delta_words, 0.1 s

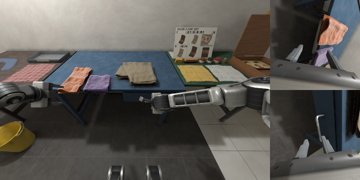R 119 487 355, 0 83 56, -1 -56 83, 44. L -420 378 337, 0 76 65, -1 -65 76, 80. Base. Head 0 45. Camera 1245, 0 71 71, 100 0 0

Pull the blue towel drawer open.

R left 3 down 11 away 20 tipaway 4 L left 29 up 2 away 14 tipaway 5 tipleft 1 B500500500 E500500
